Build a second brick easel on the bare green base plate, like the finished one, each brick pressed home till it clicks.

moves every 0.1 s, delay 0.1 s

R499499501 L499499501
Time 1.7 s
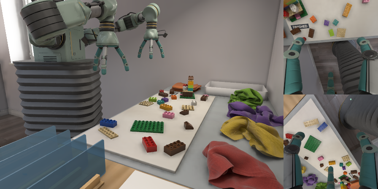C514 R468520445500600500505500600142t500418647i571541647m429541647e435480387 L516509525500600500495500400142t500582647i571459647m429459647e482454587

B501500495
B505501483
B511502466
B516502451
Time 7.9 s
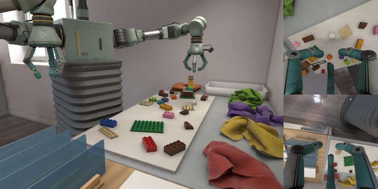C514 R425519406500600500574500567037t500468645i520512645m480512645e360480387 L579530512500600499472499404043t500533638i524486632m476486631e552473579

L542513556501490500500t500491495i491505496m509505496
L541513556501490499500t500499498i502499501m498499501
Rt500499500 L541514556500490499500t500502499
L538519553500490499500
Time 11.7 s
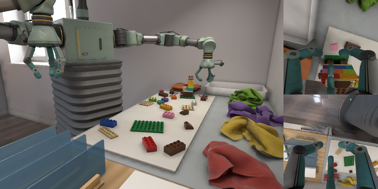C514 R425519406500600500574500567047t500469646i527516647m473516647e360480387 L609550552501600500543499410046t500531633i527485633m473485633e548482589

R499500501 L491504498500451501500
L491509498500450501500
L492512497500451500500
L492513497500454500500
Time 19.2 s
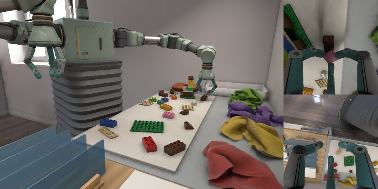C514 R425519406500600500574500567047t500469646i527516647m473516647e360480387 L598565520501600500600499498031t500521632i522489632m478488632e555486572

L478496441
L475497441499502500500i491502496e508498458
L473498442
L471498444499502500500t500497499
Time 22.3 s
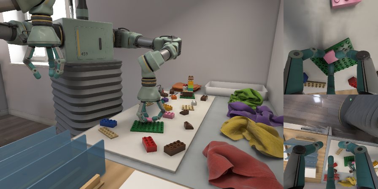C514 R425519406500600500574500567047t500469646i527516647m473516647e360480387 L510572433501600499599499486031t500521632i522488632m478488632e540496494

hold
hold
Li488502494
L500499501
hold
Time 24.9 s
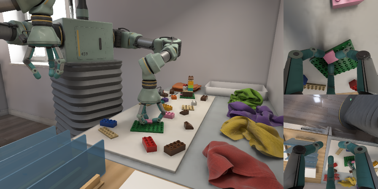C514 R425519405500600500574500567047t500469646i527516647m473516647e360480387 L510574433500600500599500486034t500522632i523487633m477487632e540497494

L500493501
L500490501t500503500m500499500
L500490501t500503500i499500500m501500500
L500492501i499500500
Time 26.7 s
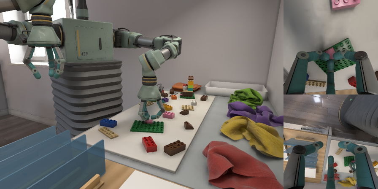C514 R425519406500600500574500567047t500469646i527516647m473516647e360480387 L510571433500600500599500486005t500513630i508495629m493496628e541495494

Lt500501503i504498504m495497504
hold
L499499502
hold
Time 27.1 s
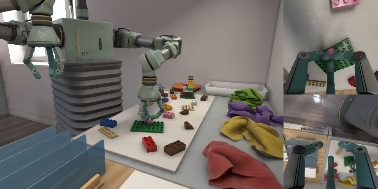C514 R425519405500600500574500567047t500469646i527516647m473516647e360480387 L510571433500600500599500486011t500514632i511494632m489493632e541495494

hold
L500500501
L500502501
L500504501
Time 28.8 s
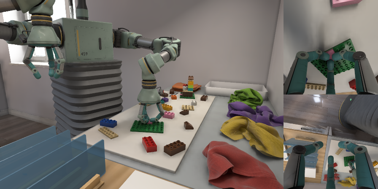C514 R425519406500600500574500567047t500469646i527516647m473516647e360480387 L510574433500600500599500486004t500511629i509495629m492495629e540498494

L499499503i500500501m500501501
L499492502t500501503i501499502m499500502
L500489502t500502503i501499502m499499502
L500487501t500504503i504497503m496497503
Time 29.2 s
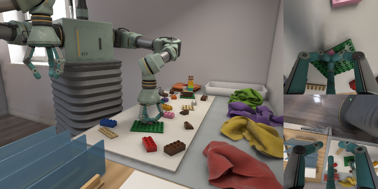C514 R425519405500600500574500567047t500469646i527516647m473516647e360480387 L510574433500600500599500486003t500510630i508496629m492496629e540498494

L500486502
L499487502
L500491501i502499501
L500496501
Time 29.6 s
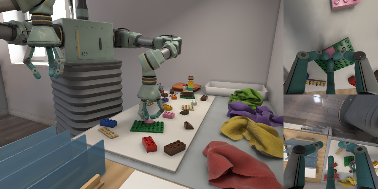C514 R425519406500600500574500567047t500469646i527516647m473516647e360480387 L510570433500600500599500486011t500514632i511493632m489493632e541495494

hold
hold
Lt500501501i501499501m499500501
Lt500511509i510494509m490494509
Lt500532516i530483517m470483517
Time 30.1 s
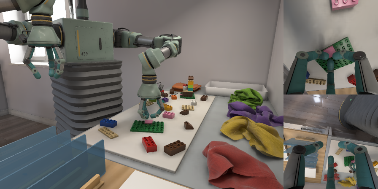C514 R425519405500600500574500567047t500469646i527516647m473516647e360480387 L510569433500600500599500486013t500515633i513493633m488493633e541494494

Lt500551514i544475515m456475515
Lt500550506i548472505m451472505
Lt500534499i533481498
Lt500520496
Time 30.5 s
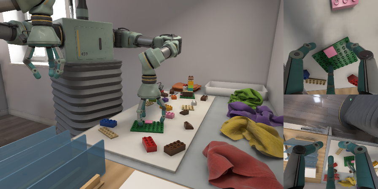C514 R425519406500600500574500567047t500469646i527516647m473516647e360480387 L510569433500600500599500486108t500562650i553469650m447469650e541494494

Lt500509498
hold
hold
hold
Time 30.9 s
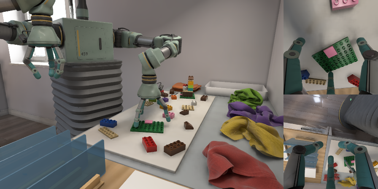C514 R425519406500600500574500567047t500469646i527516647m473516647e360480387 L510569433500600500599500486142t500582647i570459647m429459647e541494494

L501496506500501500500t500492500i496503500m505503500
L503494512500502500500t500488500i490506500m510506500
L506491523500504500500t500489500m510506500
L509491534500506500500t500492499i491505499m509505499
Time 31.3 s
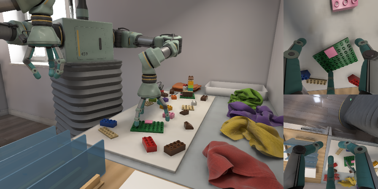C514 R425519405500600500574500567047t500469646i527516647m473516647e360480387 L510568435500600500599500485129t500572647i563464647m437464647e543493497

L512490546500509500500t500494499i491505499m509505499
L515491553500510500500t500495500i491505500m510505500
L516491557500511500500t500494500i490506500m511506500
L516491557500511500500t500493500i489506500m511506500
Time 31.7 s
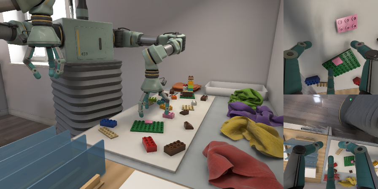C514 R425519406500600500574500567047t500469646i527516647m473516647e360480387 L515565451500600500597500474108t500564647i553470647m448470647e551490512

L515492557500511500500t500492500i490506500m510506500
L515493557500511500500t500492500i490506500m510506500
L515494557500511500500t500492500i490506500m510506500
L515495557501511500500t500492500i490506500m510506500
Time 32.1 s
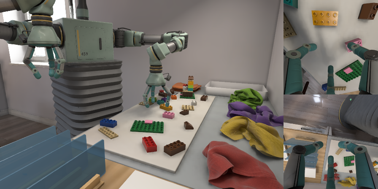C514 R425519406500600500574500567047t500469646i527516647m473516647e360480387 L520563469500600499593500463086t500556647i542476647m459476647e556487527

L515496557501511500500t500492500i489506500m510506500
L515497557501511500500t500489500i495503500m504503500
L515498558500511500500t500488500i495503500m504503500
L515498557500511500500t500488500i497502500m503502500
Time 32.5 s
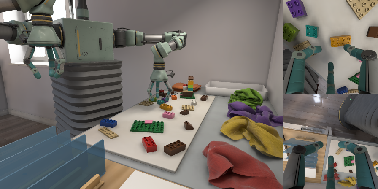C514 R425519406500600500574500567047t500469646i527516647m473516647e360480387 L526561492500600500586500448060t500543647i531483647m470483647e558484555

L515499557500511500500t500498499i495503499m505503499
L515500557501511500500t500489497i483510494m517510494
L515501557501511500500t500498500i498501500m502501500
L515502557501511500500t500489498i490506497m510505497
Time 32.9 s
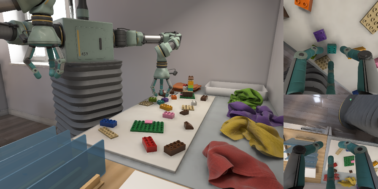C514 R425519406500600500574500567047t500469646i527516647m473516647e360480387 L532561513500600500578500437037t500532645i520489644m480489644e552484580

L515503557500511500500t500500502i508495503m492495503
L515503556500511500500t500501501
L514503553500510500500
L512504548500509500500
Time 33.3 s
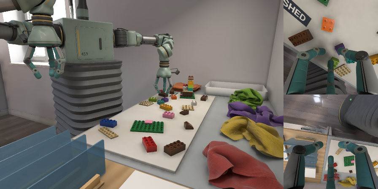C514 R425519406500600500574500567047t500469646i527516647m473516647e360480387 L537563533499600499568500427043t500531646i525486646m475486646e539486604

L510504540501508499500e469506534
L508504531501507499500e475508526
L506503521e484506516
L503502514500503500500e490502509
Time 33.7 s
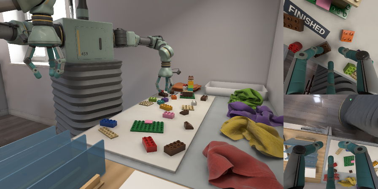C514 R425519406500600500574500567047t500469646i527516647m473516647e360480387 L541565547500600500561500421047t500532646i527484647m473484647e529489615

hold
L499499503
L499499501
hold
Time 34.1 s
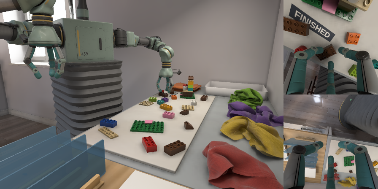C514 R425519406500600500574500567047t500469646i527516647m473516647e360480387 L542565550500600500559500420047t500532646i527484647m473484647e527488616

hold
hold
hold
L498499499
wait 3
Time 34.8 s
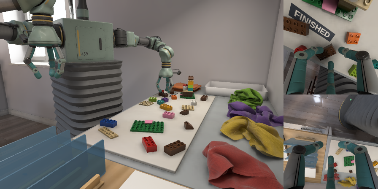C514 R425519406500600500574500567047t500469646i527516647m473516647e360480387 L542565549500600500559500420047t500532646i527484647m473484647e527488616

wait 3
L499501500
L499504500
L499509501
L499511501
L499511501
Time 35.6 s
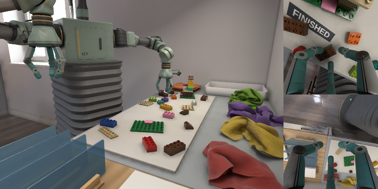C514 R425519406500600500574500567047t500469646i527516647m473516647e360480387 L542568549500600500559500420047t500532647i527484647m473484647e528488615

L500508500
L500504500
hold
hold
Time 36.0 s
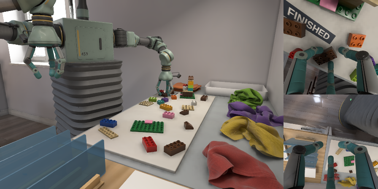C514 R425519406500600500574500567047t500469646i527516647m473516647e360480387 L542571549500600500559500420047t500532646i527484647m473484647e529488614

hold
Lt500492500i495503500m504503500
Lt500490500
Lt500495500i495503500m505503500
Lt500496500i495503500m505502500
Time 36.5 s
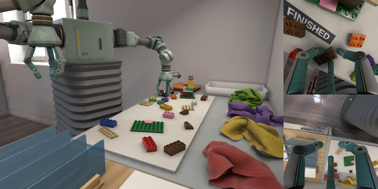C514 R425519406500600500574500567047t500469646i527516647m473516647e360480387 L542571549500600500559500420035t500524647i523487647m476487647e529488614

Lm505502500
Lt500496499i495503498m505503498
Lt500492496i488506494m512506494
Lt500489494i483509491m516509491
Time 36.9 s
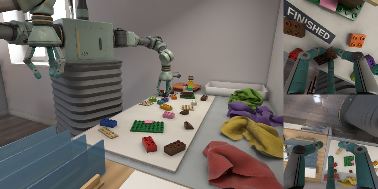C514 R425519406500600500574500567047t500469646i527516647m473516647e360480387 L542571549500600500559500420030t500521646i522489647m478489647e529488614

L499497499t500494497i488505495m511505495
L498492496500501500500t500491496i485507492m515507493
L496488487500503500500t500488495i481509490m519508491
L494486475500505500500i480510490m520509491
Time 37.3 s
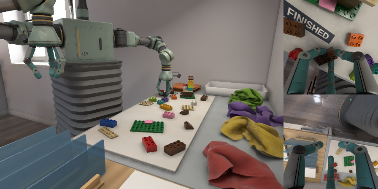C514 R425519406500600500574500567047t500469646i527516647m473516647e360480387 L541569548500600500558500419029t500520645i521489646m478489646e530488614

L492486462500506500500m520509490
L489485452501508500500
L488487446501509500500
L487490443500510500500e542489435
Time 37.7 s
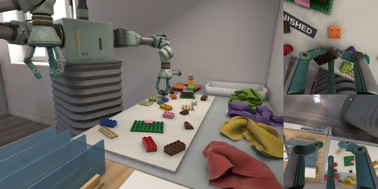C514 R425519406500600500574500567047t500469646i527516647m473516647e360480387 L538564532500600501551501414028t500519645i521490646m479489646e543486599

L487494442500510500500e537490431
L487496442500510500500e531490427
L487498443500510500500e525493428
L487498443500510500500
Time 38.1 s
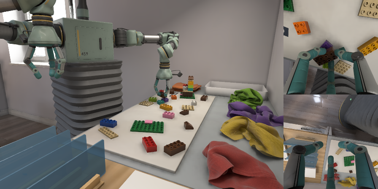C514 R425519406500600500574500567047t500469646i527516647m473516647e360480387 L534563510500600502539501408028t500519645i521490646m479489646e555482573

L487497443500510500500
L487497442500510500500
L487497443500510500500
L488497443499510500500
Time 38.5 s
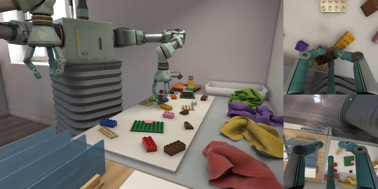C514 R425519406500600500574500567047t500469646i527516647m473516647e360480387 L530563489500600502527502404028t500519645i521490646m479489646e558481548

L488498443499510500500
L488498443500510500500
L488500443500510500500i480508490m521508490
L488500443500510500500
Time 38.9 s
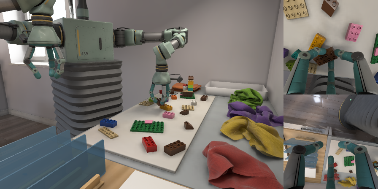C514 R425519406500600500574500567047t500469646i527516647m473516647e360480387 L525562468500600503515503401028t500519645i521489646m479489646e556481526

L488501443500510500500
L488501443500510500500
L488502443499510500500
L488503444499510500500
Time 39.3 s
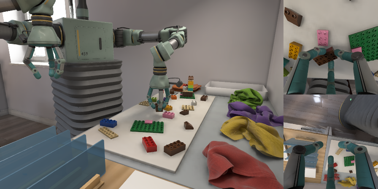C514 R425519405500600500574500567047t500469646i527516647m473516647e360480387 L521563447500600503502503400028t500519645i521489646m479489646e548482506

L488503446499510500500
L489503450500509500500
L491503457500507500500
L493504465500506500500
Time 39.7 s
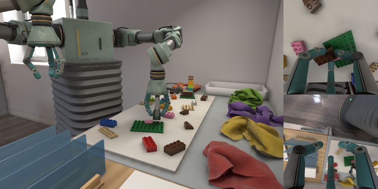C514 R425519405500600500574500567047t500469646i527516647m473516647e360480387 L517565428500600504491504400028t500519645i521489646m479489646e538484490

L495504475499505500500
L496503484
L498501492
hold
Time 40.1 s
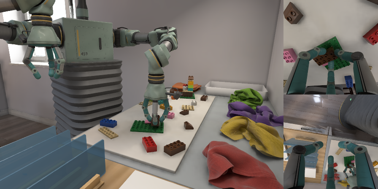C514 R425519405500600500574500567047t500469646i527516647m473516647e360480387 L516567420500600503486503401028t500519645i521489646m479489646e532486484

hold
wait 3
L501499502
L501499503
hold
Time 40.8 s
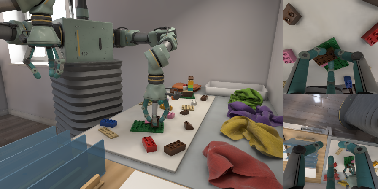C514 R425519405500600500574500567047t500469646i527516647m473516647e360480387 L516567420501600503487503401028t500519645i521489646m479489646e532486484

hold
Li479507490m521507490
hold
L500498501
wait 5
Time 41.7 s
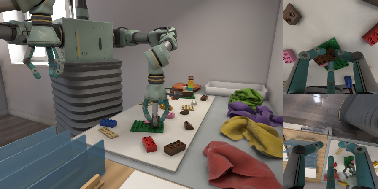C514 R425519405500600500574500567047t500469646i527516647m473516647e360480387 L516567420501600503487503401028t500519645i520489646m479489646e532486484

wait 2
L500501501
L501503501499499501500
L501503501
L501501501
L500500501
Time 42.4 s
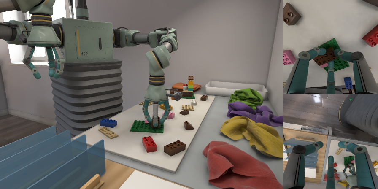C514 R425519405500600500574500567047t500469646i527516647m473516647e360480387 L516568419500600502487502401028t500519645i520489646m479489646e533487484

L499500502
L499501502
L500502502
L500503502
